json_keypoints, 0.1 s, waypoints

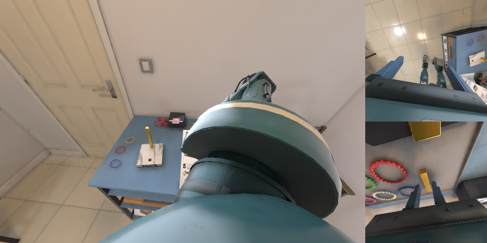R 277 -653 47, 21 -46 -86, 91 42 0, 28. L 527 218 500, 0 0 -100, 0 -100 0, 110. Base. Head -59 40. Camera 73 -73 644, 39 -66 -64, -86 -51 0
{"right": {"points": [251.6, -597.8, 150.0, 255.0, -663.1, 46.5, 299.0, -643.0, 46.6]}, "left": {"points": [526.8, 217.9, 620.2, 526.9, 152.9, 500.2, 526.8, 282.9, 500.3]}, "base": [0.0, 0.0, 0.000], "head": [-1.034, 0.691]}

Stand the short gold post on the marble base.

{"right": {"points": [253.6, -600.6, 134.7, 256.4, -665.4, 30.9, 300.6, -645.6, 31.1]}, "left": {"points": [527.1, 217.8, 619.2, 527.2, 152.9, 499.2, 527.0, 282.9, 499.3]}, "head": [-1.031, 0.691]}
